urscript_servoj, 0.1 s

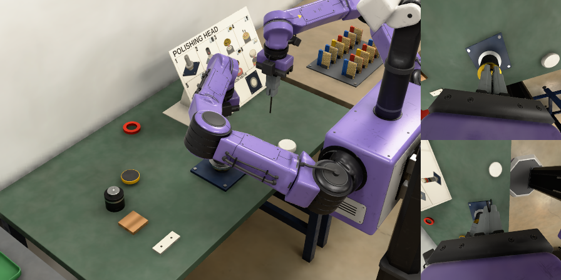R joints 125 33 78 107 85 109 123, 417 -70 257, 0 0 -100, -100 -6 0, 3. L joints 109 25 75 92 77 99 -1, 505 58 150, 0 0 -100, -56 -83 0, 7. Torso joints 716. Base. Camera -301 1155 1215, 47 -61 -63, -79 -62 1
servoj([2.1808, 0.5737, 1.3665, 1.8751, 1.4887, 1.8955, 2.1457]) # right
rq_move(246) # right
servoj([1.9020, 0.4415, 1.3008, 1.6119, 1.3367, 1.7295, -0.0161]) # left
rq_move(235) # left
set_torso([0.716])
set_base([0.000, 0.000, 0.0000])

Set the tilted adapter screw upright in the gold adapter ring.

rq_move(254) # right
servoj([1.8998, 0.4362, 1.3011, 1.6016, 1.3373, 1.7282, -0.0220]) # left
rq_move(236) # left
set_base([0.000, 0.000, 0.0001])
